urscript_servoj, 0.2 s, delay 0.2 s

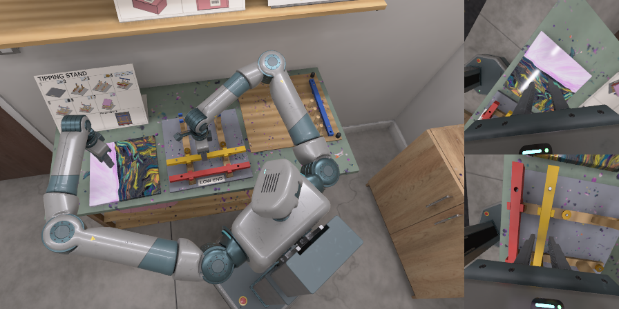R joints 111 18 -102 114 -73 78 29, 484 -8 97, -1 -1 -100, 89 -45 -1, 36. L joints 114 45 -104 84 106 -95 -32, 659 337 184, 0 0 -100, 94 34 0, 36. Torso joints 606. Base. Camera -43 283 1228, 35 -30 -89, -63 -77 1
servoj([1.9354, 0.3058, -1.7869, 1.9841, -1.2762, 1.3532, 0.4983]) # right
rq_move(183) # right
servoj([1.9890, 0.7798, -1.8121, 1.4707, 1.8551, -1.6572, -0.5612]) # left
rq_move(182) # left
set_torso([0.606])
set_base([0.000, 0.000, 0.0000])

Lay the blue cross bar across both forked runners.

servoj([1.9735, 0.4378, -1.7558, 2.0741, -1.2443, 1.4038, 0.3458]) # right
servoj([1.9890, 0.7788, -1.8122, 1.4717, 1.8550, -1.6571, -0.5595]) # left
